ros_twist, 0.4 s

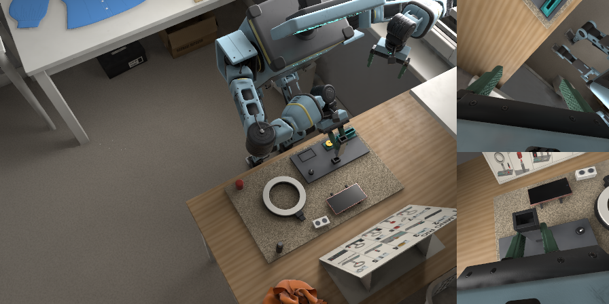R 476 -33 903, 70 3 -72, -2 -100 -6, 29. L 342 239 1041, 0 0 -100, -86 -50 0, 110. Base. Camera 1039 -736 2267, -47 20 -86, 47 88 -5

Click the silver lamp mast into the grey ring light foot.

right_twist: {linear: {x: -0.003, y: -0.004, z: -0.028}, angular: {x: -0.11, y: -0.03, z: 0.07}}
right_gripper: {position: 0.000}
left_twist: {linear: {x: 0.000, y: 0.000, z: 0.000}, angular: {x: 0.00, y: 0.00, z: 0.00}}
left_gripper: {position: 0.110}
cmd_vel: {linear: {x: 0.000, y: 0.000}, angular: {z: 0.000}}
